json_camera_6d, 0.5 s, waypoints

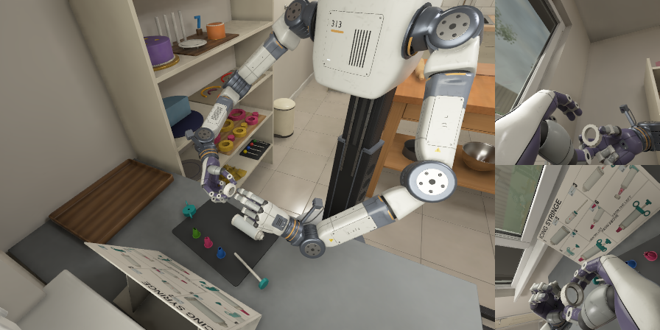R -56 72 740, 78 37 -51, -49 86 -13, 32, tips 15 24 124, 24 72 126, 6 69 125, -10 43 56, -22 42 51. L -7 93 709, -78 -36 52, 40 35 85, 53, tips 15 -13 124, 23 -81 125, 6 -81 125, -10 -40 66, -22 -39 60. Camera 787, -6 -77 -64
{"right": {"position": [-0.056, 0.072, 0.740], "rotation": [-0.389, -0.349, -0.853, -0.489, 0.863, -0.130], "gripper": 0.032, "thumb": [0.015, 0.024, 0.124], "index": [0.024, 0.072, 0.126], "middle": [0.006, 0.069, 0.125], "ring": [-0.010, 0.043, 0.056], "little": [-0.022, 0.042, 0.051]}, "left": {"position": [-0.007, 0.093, 0.709], "rotation": [0.486, -0.864, 0.130, 0.401, 0.353, 0.846], "gripper": 0.053, "thumb": [0.015, -0.013, 0.124], "index": [0.023, -0.081, 0.125], "middle": [0.006, -0.081, 0.125], "ring": [-0.010, -0.040, 0.066], "little": [-0.022, -0.039, 0.060]}}

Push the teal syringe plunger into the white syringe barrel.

{"right": {"position": [-0.055, 0.072, 0.738], "rotation": [-0.397, -0.354, -0.847, -0.487, 0.863, -0.133], "gripper": 0.017, "thumb": [0.016, 0.036, 0.121], "index": [0.023, 0.064, 0.124], "middle": [0.006, 0.064, 0.123], "ring": [-0.011, 0.044, 0.056], "little": [-0.021, 0.041, 0.051]}, "left": {"position": [-0.007, 0.093, 0.709], "rotation": [0.486, -0.865, 0.127, 0.397, 0.348, 0.849], "gripper": 0.054, "thumb": [0.015, -0.013, 0.124], "index": [0.023, -0.082, 0.125], "middle": [0.006, -0.081, 0.125], "ring": [-0.010, -0.040, 0.065], "little": [-0.021, -0.039, 0.059]}}
